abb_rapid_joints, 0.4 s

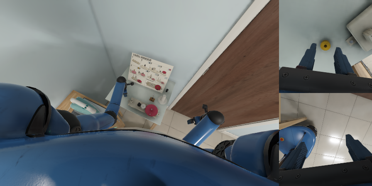R joints 38 -14 128 0 -107 134, 299 -385 171, 9 -7 -99, 14 -99 8, 94. L joints 1 12 76 0 -89 109, 511 225 48, 0 0 -100, -93 -36 0, 44. Torso joints 778. Base. Head 9 62. Camera 94 10 905, 46 8 -88, 16 -99 0
T_ROB_R: MoveAbsJ [37.9,-14.3,127.6,0.2,-106.9,133.8], vmax, fine, tool0;
T_ROB_R: g_MoveTo 94.0;
T_ROB_L: MoveAbsJ [1.4,12.4,76.3,0.2,-88.6,109.4], vmax, fine, tool0;
T_ROB_L: g_MoveTo 44.4;
Set_torso [778.1];
Set_base [0.0,0.0,0.0];
Set_head [9.3,62.1];

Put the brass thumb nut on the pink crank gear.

T_ROB_L: MoveAbsJ [1.3,13.2,71.0,0.2,-84.2,112.2], vmax, fine, tool0;
Set_base [0.0,-0.1,0.0];
Set_head [9.2,62.1];
